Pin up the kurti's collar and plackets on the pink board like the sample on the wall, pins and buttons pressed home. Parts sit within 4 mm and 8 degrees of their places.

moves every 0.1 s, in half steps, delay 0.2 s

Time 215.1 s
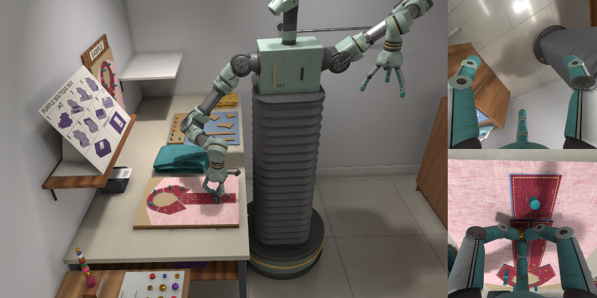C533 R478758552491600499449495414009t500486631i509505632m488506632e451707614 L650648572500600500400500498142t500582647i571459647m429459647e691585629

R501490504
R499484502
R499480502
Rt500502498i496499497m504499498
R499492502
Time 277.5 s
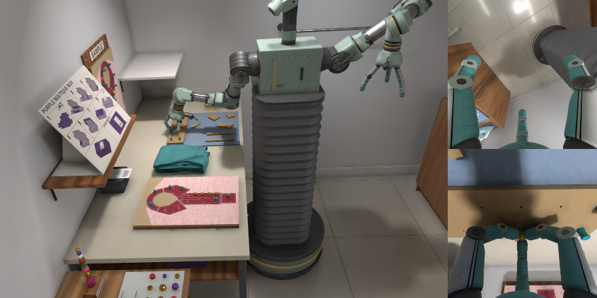C533 R411760702464593500452482414010t500486632i511506632m489506632e503714694 L649648572500600500400500498142t500582647i571459647m429459647e691585629

R499498502501500504500
R498500501
hold
hold
R499476496
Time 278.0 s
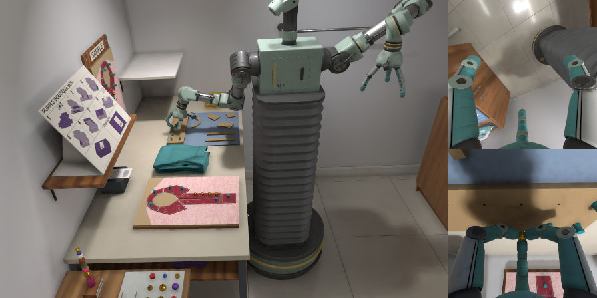C533 R412758702458591500454479414010t500486632i511506632m489506632e505714693 L650648572500600500400500498142t500582647i571459647m429459647e691585629

R499454487e493490510
R498430462499500498500e485488515
R496420432e476488512
R494416396499500496500e462488508
R492420367500500494500e448488502
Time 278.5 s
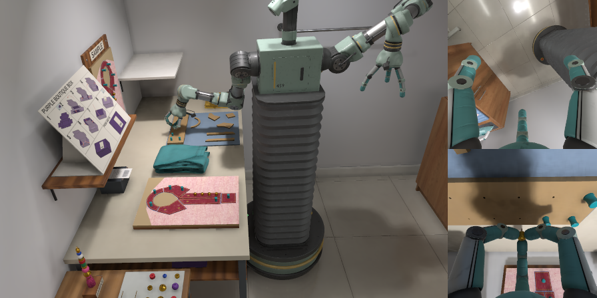C533 R411752700458591500454479414010t500486632i511506632m489506632e504713694 L650648572500600500400500498142t500582647i571459647m429459647e691585629

R490436345t500503498i496497497e432494489
R491456333500500494500i495496496m504497497e422500476
R491476325500500494500t500504497m505497497e416508460
R492486323500500494500t500502499i497497498m502498499e409512447
R494494322t500502498e404512434
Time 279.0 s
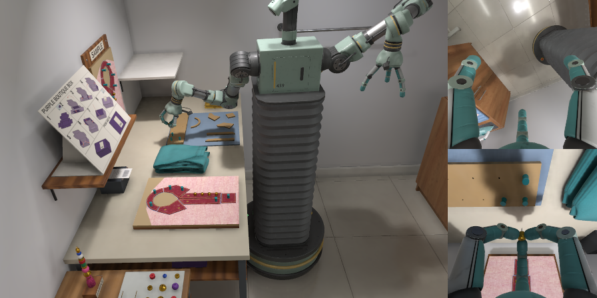C533 R410738675461592500453480414010t500486632i511506632m489506632e494712694 L650648572500600500400500498142t500582647i571459647m429459647e691585629

R496496322499500496500e403510425
R503498322499500496500e402504420
R509496322500500494500e390480434
R523496324e381458442
R536496327500502494500e373440443
